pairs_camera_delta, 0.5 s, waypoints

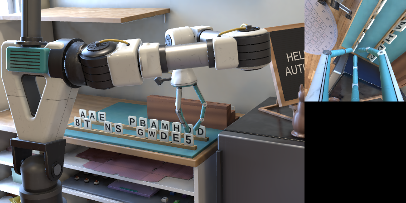R 123 86 1669, 13 97 22, 52 -25 82, 21, tips 0 -17 200, 14 8 199, -15 9 200. Base. Camera 615, -5 -96 -27

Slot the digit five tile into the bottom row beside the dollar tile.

position x=-1 y=+25 z=+7 rotation rx=-0.5 ry=+0.0 rz=+0.2 grip=-10 thumb thumb_x=+0 thumb_y=+5 thumb_z=+0 index index_x=-4 index_y=-2 index_z=+0 middle middle_x=+4 middle_y=-3 middle_z=+0 | base forward=+0 left=+0 turn_left=+0.0
